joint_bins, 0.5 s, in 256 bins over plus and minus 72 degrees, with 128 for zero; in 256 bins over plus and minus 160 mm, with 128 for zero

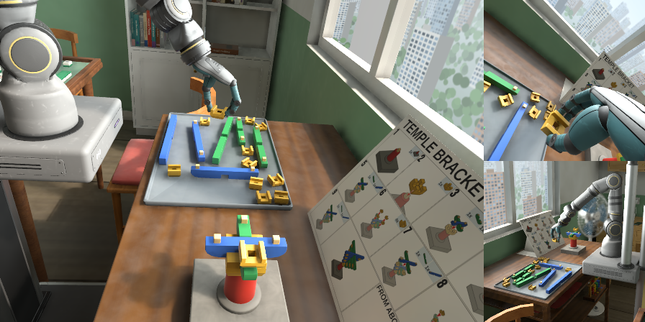R joints -28 -6 -19 137 -51 21 68, 425 23 204, 0 1 -100, 96 -28 0, 28, tips 13 19 105, 20 59 105, 6 60 105. Torso joints 588. Base. Camera 398 -684 493, 11 85 -51, 99 -7 10

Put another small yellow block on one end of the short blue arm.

142 146 115 105 139 142 136 40 128 129 128 128 128 128 127 129 129 128 128 128 128
